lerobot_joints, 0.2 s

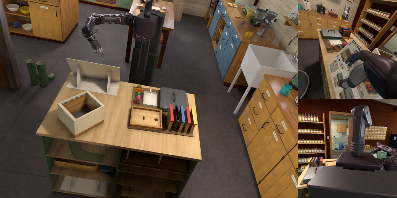R joints 91 49 -87 71 127 -75 -35, 532 -183 272, -30 17 -94, 49 87 0, 50, tips 12 8 105, 20 70 106, 5 70 105, -8 34 55, -18 33 50. Torso joints 761. Base. Camera 2023 691 1327, -73 -19 -65, -38 91 17
{"j1.pos": 91.1, "j2.pos": 48.8, "j3.pos": -87.1, "j4.pos": 71.2, "j5.pos": 126.8, "j6.pos": -75.2, "j7.pos": -34.9, "grip.pos": 62, "thumb_x.pos": 12.4, "thumb_y.pos": 8.0, "thumb_z.pos": 104.6, "index_x.pos": 19.7, "index_y.pos": 70.4, "index_z.pos": 105.6, "middle_x.pos": 5.2, "middle_y.pos": 70.4, "middle_z.pos": 105.0, "ring_x.pos": -8.5, "ring_y.pos": 33.7, "ring_z.pos": 55.3, "little_x.pos": -18.3, "little_y.pos": 32.9, "little_z.pos": 49.7, "t1.pos": 761.4, "forward.pos": 0.0, "left.pos": 0.0, "turn_left.pos": 0.0}

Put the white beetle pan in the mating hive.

{"j1.pos": 91.0, "j2.pos": 48.8, "j3.pos": -87.1, "j4.pos": 71.1, "j5.pos": 126.8, "j6.pos": -75.3, "j7.pos": -35.0, "grip.pos": 62, "thumb_x.pos": 12.5, "thumb_y.pos": 7.8, "thumb_z.pos": 104.6, "index_x.pos": 20.0, "index_y.pos": 70.9, "index_z.pos": 105.5, "middle_x.pos": 5.1, "middle_y.pos": 70.6, "middle_z.pos": 105.0, "ring_x.pos": -8.7, "ring_y.pos": 34.0, "ring_z.pos": 54.5, "little_x.pos": -18.2, "little_y.pos": 32.9, "little_z.pos": 49.8, "t1.pos": 761.4, "forward.pos": -17.3, "left.pos": 42.2, "turn_left.pos": -0.5}
